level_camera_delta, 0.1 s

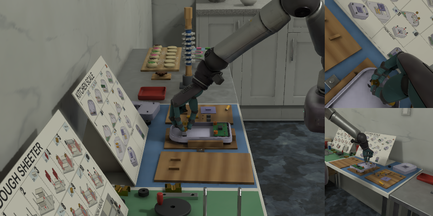R 58 584 1506, 2 100 -1, -98 2 -22, 9, tips 16 34 124, 24 57 126, 7 59 125, -10 43 56, -22 42 51. Base. Camera 641, -1 33 94, 100 2 0

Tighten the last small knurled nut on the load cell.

R500499501501537501491t503510497i499494498m500496498r500500500l500500500 B500500500
